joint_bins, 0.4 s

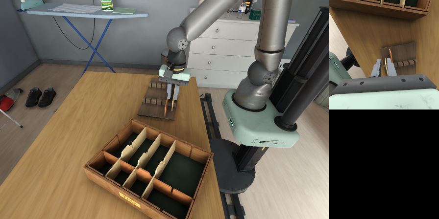R joints -8 11 10 120 -3 49 -57, 427 117 128, 0 0 -100, 97 -23 0, 16. Torso joints 404. Camera 467 672 547, -1 -75 -67, -100 -2 5

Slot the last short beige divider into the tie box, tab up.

161 114 113 146 133 122 63 38 128
